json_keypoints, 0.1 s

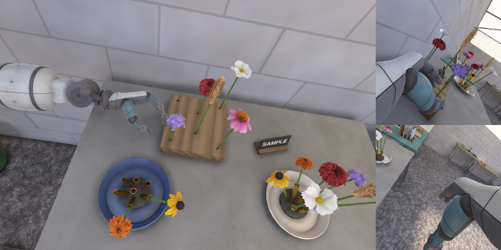R 690 68 1270, 0 0 -100, 100 0 0, 119, tips 21 -14 152, 30 130 154, 6 130 155. L 613 708 967, 84 -44 -32, -50 -85 -15, 36, tips 21 -30 153, 30 -86 155, 5 -87 155. Base. Camera 744 377 1567, -5 53 -85, 94 31 14
{"right": {"points": [690.0, 68.4, 1390.3, 620.5, 68.4, 1270.3, 759.5, 68.3, 1270.4], "thumb": [21.3, -13.6, 151.9], "index": [30.0, 129.6, 153.6], "middle": [5.7, 130.2, 154.5]}, "left": {"points": [511.7, 760.1, 1005.3, 598.5, 683.8, 962.4, 626.5, 731.7, 970.7], "thumb": [20.9, -30.1, 153.0], "index": [30.2, -86.3, 154.8], "middle": [5.4, -86.8, 154.7]}, "base": [0.0, 0.0, 0.000]}

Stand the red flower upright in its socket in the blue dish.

{"right": {"points": [690.3, 68.1, 1390.2, 620.8, 68.2, 1270.2, 759.8, 68.1, 1270.2]}, "left": {"points": [523.2, 808.2, 999.8, 616.4, 734.9, 966.1, 641.0, 785.4, 971.4], "thumb": [21.0, -29.8, 153.1], "index": [30.2, -86.5, 154.1]}, "base": [-0.1, 0.2, 0.000]}
